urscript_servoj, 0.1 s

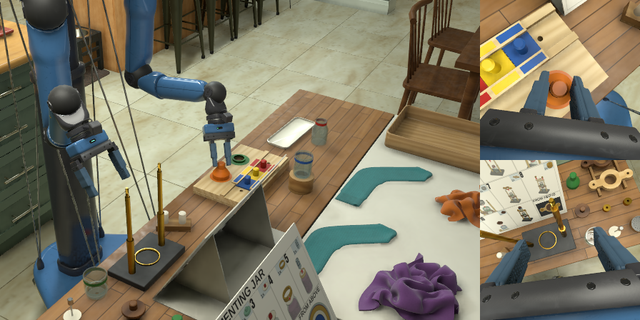R joints 40 -4 143 19 -106 159, 404 -395 275, 60 -8 -80, -13 -99 0, 94. L joints -4 -13 114 25 -75 136, 441 99 84, 40 -43 -81, -74 -67 0, 33. Torso joints 717. Base. Camera 1251 -1352 1133, -39 75 -53, 88 48 4
servoj([0.7003, -0.0633, 2.4954, 0.3397, -1.8447, 2.7666]) # right
rq_move(0) # right
servoj([-0.0743, -0.2269, 1.9960, 0.4302, -1.3089, 2.3669]) # left
rq_move(166) # left
set_torso([0.717])
set_base([0.000, 0.000, 0.0000])

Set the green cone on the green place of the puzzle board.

servoj([0.6867, -0.0355, 2.4804, 0.3330, -1.8543, 2.7798]) # right
servoj([-0.0630, -0.2347, 2.0266, 0.4325, -1.3343, 2.3663]) # left
